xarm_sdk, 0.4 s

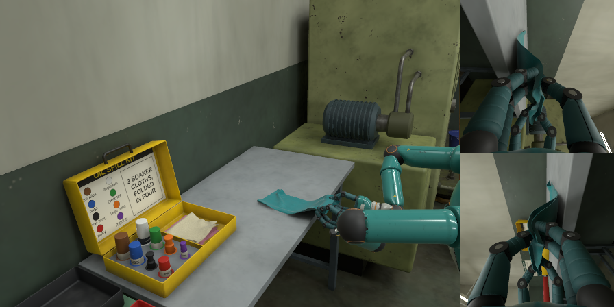R 564 -53 902, 99 10 5, 5 1 -100, 0, tips 0 -9 146, 12 4 147, -12 2 146. L 580 48 904, 93 -37 6, -5 2 100, 0, tips 0 6 146, 12 -6 147, -12 -6 147. Base. Camera 195 1243 1643, 51 -78 -37, -85 -53 -6
right.set_servo_cartesian([564.0, -53.3, 901.8, -87.1, 0.3, -84.4])
right.set_gripper_position(0)
right.move_thumb(0.0, -8.8, 145.8)
right.move_index(11.5, 4.3, 147.3)
right.move_middle(-11.5, 2.2, 146.4)
left.set_servo_cartesian([580.0, 48.0, 904.1, 86.7, 0.2, 68.0])
left.set_gripper_position(0)
left.move_thumb(0.0, 6.0, 146.2)
left.move_index(11.5, -6.5, 147.1)
left.move_middle(-11.5, -5.7, 147.3)
base.move(0.0, 0.0, 0.0)

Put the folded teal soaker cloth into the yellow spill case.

right.set_servo_cartesian([572.4, -53.8, 960.0, -95.6, 1.8, -82.5])
right.move_thumb(0.0, 24.2, 123.8)
right.move_index(11.5, -23.7, 130.3)
right.move_middle(-11.5, -21.7, 131.5)
left.set_servo_cartesian([586.7, 47.1, 962.0, 95.2, 1.4, 69.6])
left.set_gripper_position(3)
left.move_thumb(0.0, -27.8, 122.0)
left.move_index(11.5, 20.5, 131.6)
left.move_middle(-11.5, 21.6, 130.9)
base.move(0.2, -0.1, 0.0)
